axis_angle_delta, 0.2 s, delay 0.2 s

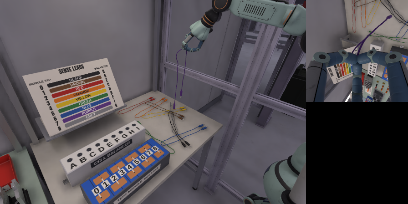R 553 288 520, 49 26 -84, -86 28 -42, 0, tips 0 -7 133, 7 5 132, -7 5 133. Base. Camera -135 814 742, 75 -38 -54, -44 -90 3

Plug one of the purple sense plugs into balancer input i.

position: 3.1 6.1 -0.8; rotation: 0.53 -0.65 0.55 5.0; gripper: 0.0; thumb: 0.0 0.6 -0.4; index: -0.7 -0.4 -0.6; middle: 0.7 -0.5 -0.6
